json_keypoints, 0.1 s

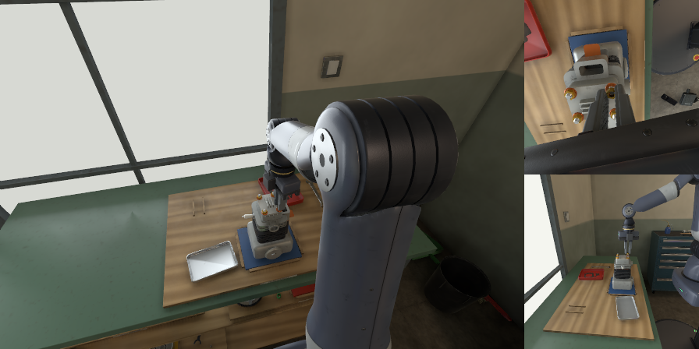R 469 -28 243, -1 0 -100, -98 -18 1, 12. Base. Camera 23 133 758, 73 -18 -65, -24 -97 0
{"arm": {"points": [469.5, -28.2, 362.9, 484.3, -25.3, 242.8, 452.8, -31.0, 243.0]}, "base": [0.0, 0.0, 0.000]}

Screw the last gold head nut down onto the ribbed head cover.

{"arm": {"points": [468.7, -27.5, 357.5, 477.9, -25.7, 237.5, 458.2, -29.3, 237.6]}}
